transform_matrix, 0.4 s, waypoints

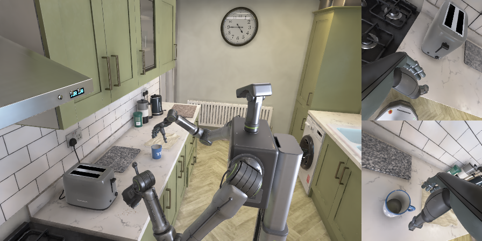R 672 -503 1045, 0 -1 -100, 92 -40 0, 110, tips 18 -9 148, 25 119 149, 5 120 149, -15 121 145, -33 120 124. L 584 136 1056, 0 -79 -61, -74 -41 53, 25, tips 18 -35 148, 25 -77 149, 5 -77 149, -15 -77 144, -33 -80 130. Camera 172 999 1828, 20 -91 -37, -97 -22 2
right matrix: 0.403 0.915 -0.004 0.672 0.915 -0.403 -0.008 -0.503 -0.009 0.000 -1.000 1.045; gripper: 0.110; thumb: 0.018 -0.009 0.148; index: 0.025 0.119 0.149; middle: 0.005 0.120 0.149; ring: -0.015 0.121 0.145; little: -0.033 0.120 0.124
left matrix: 0.669 -0.743 0.003 0.584 -0.455 -0.412 -0.789 0.136 0.588 0.527 -0.614 1.056; gripper: 0.025; thumb: 0.018 -0.035 0.148; index: 0.025 -0.077 0.149; middle: 0.005 -0.077 0.149; ring: -0.015 -0.077 0.144; little: -0.033 -0.080 0.130

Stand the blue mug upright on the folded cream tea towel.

right matrix: 0.259 0.966 -0.004 0.681 0.966 -0.259 -0.008 -0.447 -0.009 -0.002 -1.000 1.048
left matrix: 0.664 -0.748 0.000 0.584 -0.462 -0.411 -0.786 0.135 0.588 0.522 -0.618 1.056; thumb: 0.018 -0.034 0.148; ring: -0.015 -0.078 0.145; little: -0.033 -0.079 0.130
